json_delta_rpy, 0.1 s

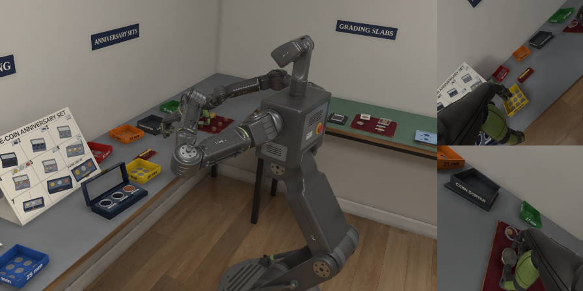R 636 -224 26, 2 -1 -100, 99 -11 2, 21, tips 17 21 107, 17 71 108, 6 44 65, -10 41 57, -21 40 52. L 382 280 202, -1 0 -100, -100 0 1, 77, tips 15 -1 125, 24 -93 125, 6 -93 125, -10 -40 66, -22 -39 60. Base. Camera -615 1446 944, 50 -74 -45, -81 -59 6

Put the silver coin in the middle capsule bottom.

{"right": {"position": {"x": -1.8, "y": 1.3, "z": 13.4}, "rotation": {"roll": -0.2, "pitch": 0.1, "yaw": -1.3}, "grip": 0.07, "ring": {"ring_x": 0.3, "ring_y": 1.0, "ring_z": -1.0}}, "left": {"grip": 0.79}}
